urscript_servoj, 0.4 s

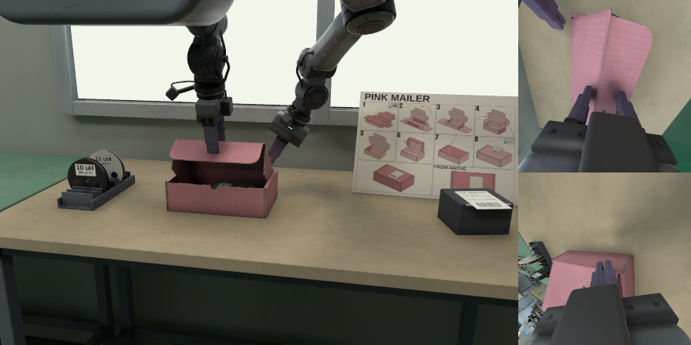R joints 71 20 -103 50 -48 24 125, 592 -100 953, -2 50 -86, 1 -86 -50, 3. L joints 90 7 -117 100 -64 -20 93, 438 4 1026, 26 0 -97, -97 -1 -26, 47. Torso joints 606. Base. Camera -644 -338 1285, 94 20 -28, 21 -98 0
servoj([1.2355, 0.3423, -1.7937, 0.8776, -0.8293, 0.4152, 2.1747]) # right
rq_move(247) # right
servoj([1.5636, 0.1152, -2.0341, 1.7442, -1.1246, -0.3485, 1.6250]) # left
rq_move(127) # left
set_torso([0.606])
set_base([0.000, 0.000, 0.0000])

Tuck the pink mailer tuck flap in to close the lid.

servoj([1.2022, 0.0772, -1.8430, 0.6832, -0.8670, 0.2973, 2.2400]) # right
rq_move(255) # right
servoj([1.5622, 0.1142, -2.0349, 1.7424, -1.1222, -0.3525, 1.6256]) # left
rq_move(128) # left
set_base([0.000, 0.000, -0.0002])
